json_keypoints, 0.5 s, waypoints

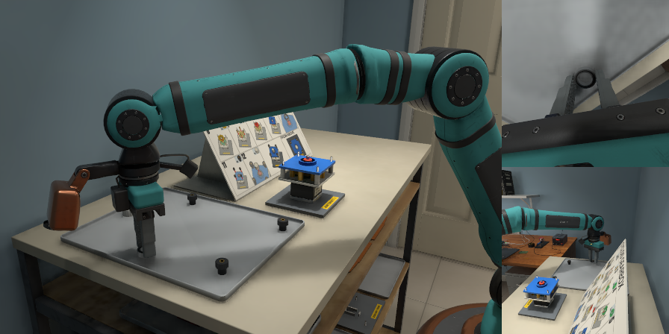R 571 702 30, 0 -1 -100, -94 35 0, 31. Base. Camera -6 1088 399, 62 -72 -32, -76 -65 0
{"arm": {"points": [570.9, 702.5, 150.4, 594.6, 692.9, 30.5, 547.2, 710.6, 30.4]}, "base": [0.0, 0.0, 0.000]}

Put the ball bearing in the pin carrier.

{"arm": {"points": [545.1, 545.9, 233.0, 555.1, 542.2, 113.1, 536.3, 549.8, 113.0]}}
